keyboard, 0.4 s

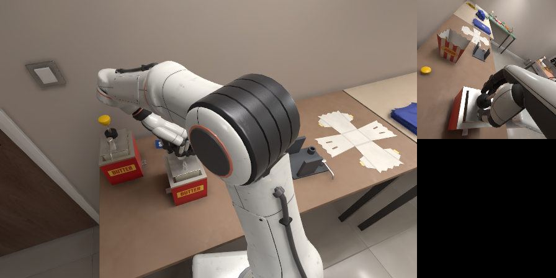R -98 549 463, 1 100 0, 100 0 -6, 42, tips 19 31 176, 34 95 178, 9 94 178, -15 61 79, -31 60 72. Base. Head -4 47. Camera 1564, 0 73 68, 100 0 0

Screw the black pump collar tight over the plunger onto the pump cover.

> d1 s1 q46 z5 thumb 2 2 0 index 0 4 0 middle 0 4 0 ring 1 -3 11 little 0 -3 9
